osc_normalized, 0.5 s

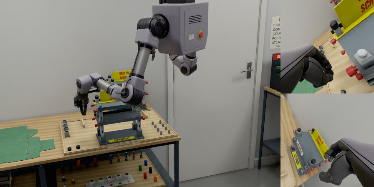R 480 -310 1250, 0 0 -100, 100 0 0, 38, tips 15 20 124, 23 73 125, 5 73 126, -11 40 66, -27 38 59. L 433 367 1059, -3 9 -100, -88 47 7, 14, tips 14 -32 124, 22 -60 126, 5 -61 125, -12 -42 56, -28 -40 51. Base. Camera -992 1493 1738, 63 -72 -31, -76 -65 -4

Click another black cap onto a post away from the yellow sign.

[0.000, 0.000, 0.000, 0.000, 0.000, 0.000, 0.20, 0.000, 0.000, 0.000, 0.000, 0.000, 0.000, 0.000, 0.000, 0.000, 0.000, 0.000, 0.000, 0.000, 0.000, 0.000, -0.344, -0.277, 0.471, -0.089, -0.045, 0.214, 1.00, 0.000, 0.000, 0.000, 0.000, 0.000, 0.000, 0.000, 0.000, 0.000, 0.000, 0.000, 0.000, 0.000, 0.000, 0.000, 0.000, 0.000, 0.000]
